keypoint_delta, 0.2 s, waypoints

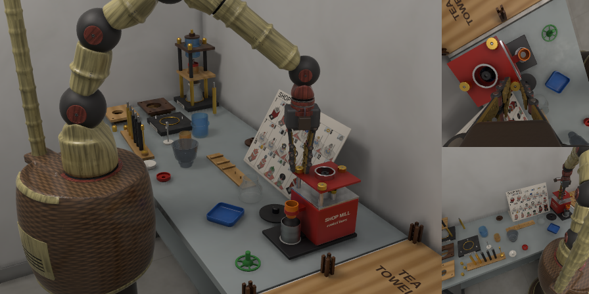R 213 691 1324, 0 100 0, -100 0 -4, 23. Camera 907, -1 43 90, 100 2 0

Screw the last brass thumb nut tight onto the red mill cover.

R499500499487500484509500519
